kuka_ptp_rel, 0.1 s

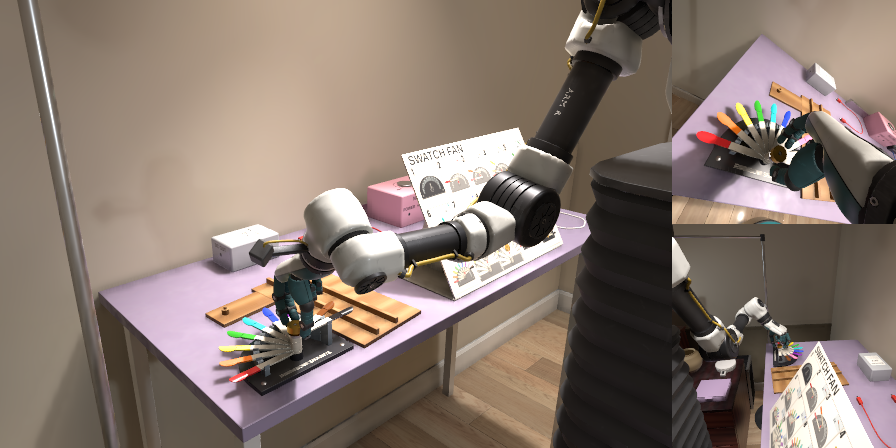R joints 20 9 74 -28 -96 91, 451 -407 70, -1 1 -100, -11 -99 -1, 35, tips 15 21 124, 24 71 125, 6 71 125, -10 41 63, -22 39 57. Torso joints 444. Base. Camera 858 232 508, -57 -75 -34, -79 61 -1

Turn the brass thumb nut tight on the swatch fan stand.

PTP_REL {A1 -3.48, A2 1.95, A3 4.58, A4 4.37, A5 5.42, A6 -10.00}
GRIP(34.2)
SET_ring({ring_x 0.1, ring_y -0.9, ring_z 1.9})
